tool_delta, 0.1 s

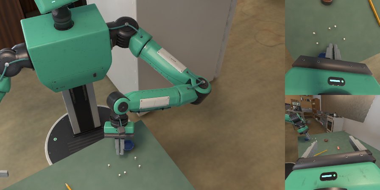R -434 863 395, 100 7 1, 3 -28 -96, 110. L -97 1062 642, 0 91 -42, -100 0 1, 5. Camera 1113, -1 75 66, 100 1 0

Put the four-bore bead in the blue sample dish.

R501500500500500500500 L475485480501499497501
